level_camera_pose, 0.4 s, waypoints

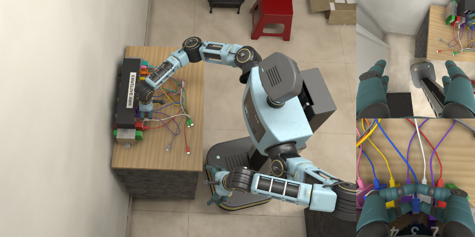R -169 1552 715, -2 100 1, -4 1 -100, 0, tips 19 -5 109, 19 7 109, -19 14 108, -19 -13 108. L 118 1282 283, -33 93 14, -1 -15 99, 112, tips 19 66 131, 19 -66 131, -19 -66 131, -19 66 131. Base. Camera 2435, -1 92 40, 100 1 0
R458888429498600501496501400000t500500500i500500500m500500500r500500500 L529820321467593514499485599112t500500500i500500500m500500500r500500500 B500500500

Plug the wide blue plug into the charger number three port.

R456888429498600501496501400000t500507494i500489491m500490493r500510493 L529820321467593514499484599112 B501501500
